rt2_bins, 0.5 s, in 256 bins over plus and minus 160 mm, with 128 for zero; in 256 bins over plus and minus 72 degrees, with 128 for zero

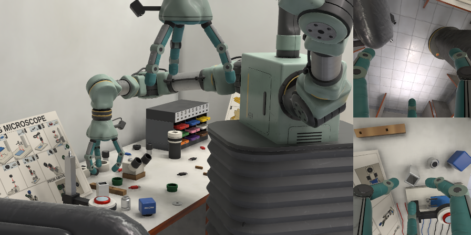R 492 -260 133, 0 0 -100, -17 99 0, 57, tips 0 -36 146, 31 18 147, -32 18 147. L 426 420 506, -1 0 -100, 0 -100 0, 142, tips 0 82 147, 71 -41 147, -71 -41 147. Base. Camera 692 1380 638, -25 -95 -21, -97 25 2

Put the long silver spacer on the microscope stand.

0 128 127 124 128 128 128 153 128 128 128 128 128 128 128 128 128 128 128 128 128 128 128 0 128 128 128 128 128 128 128 128 128 128 128 128
